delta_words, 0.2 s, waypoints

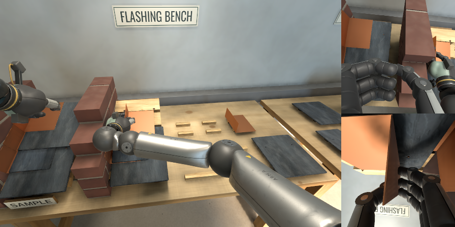R -203 447 576, -2 39 92, -99 9 -6, 0, tips 0 -8 144, 23 7 146, 0 6 146, -23 5 146. L -365 277 415, -8 67 74, 99 -2 12, 0, tips 0 0 145, 23 -11 108, 0 -11 108, -23 -11 108. Base. Head -10 35. Camera 667, 0 58 81, 100 0 0

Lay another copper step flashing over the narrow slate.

R down 5 near 2 tipaway 0 open 1t500521488i500487494m500491495r500492496 L right 0 open 1t500500500i500500501m500500500r500500501 E500500
